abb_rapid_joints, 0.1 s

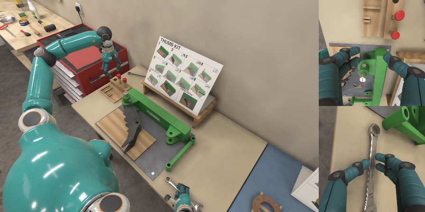R joints 75 119 -109 142 86 -5 11, 301 -307 21, 48 48 -73, 79 11 60, 10, tips 0 -12 144, 12 14 147, -12 15 147. L joints 108 80 -80 83 -73 99 28, 497 367 233, 0 0 -100, 100 -1 0, 45, tips 0 32 145, 12 -31 147, -12 -31 147. Torso joints 472. Base. Camera 60 -404 900, 48 44 -75, 68 -73 0
T_ROB_R: MoveAbsJ [75.0,119.4,-109.3,142.0,85.9,-4.8,11.3], vmax, fine, tool0;
T_ROB_R: g_MoveTo 9.8;
T_ROB_R: Set_thumb [0.0,-12.4,143.8];
T_ROB_R: Set_index [11.5,14.2,146.6];
T_ROB_R: Set_middle [-11.5,14.6,146.8];
T_ROB_L: MoveAbsJ [107.7,79.8,-80.0,83.4,-72.9,99.4,27.5], vmax, fine, tool0;
T_ROB_L: g_MoveTo 45.4;
T_ROB_L: Set_thumb [0.0,31.6,145.1];
T_ROB_L: Set_index [11.5,-31.0,146.8];
T_ROB_L: Set_middle [-11.5,-30.9,146.6];
Set_torso [472.4];
Set_base [0.0,0.0,0.0];

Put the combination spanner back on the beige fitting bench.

T_ROB_R: MoveAbsJ [75.6,119.5,-109.9,142.1,82.3,-4.9,14.7], vmax, fine, tool0;
T_ROB_R: g_MoveTo 19.5;
T_ROB_R: Set_thumb [0.0,-21.2,145.5];
T_ROB_R: Set_index [11.5,15.7,146.6];
T_ROB_R: Set_middle [-11.5,16.5,146.1];
T_ROB_L: g_MoveTo 45.7;
T_ROB_L: Set_thumb [0.0,31.7,145.1];
T_ROB_L: Set_index [11.5,-30.6,146.8];
T_ROB_L: Set_middle [-11.5,-31.1,146.5];
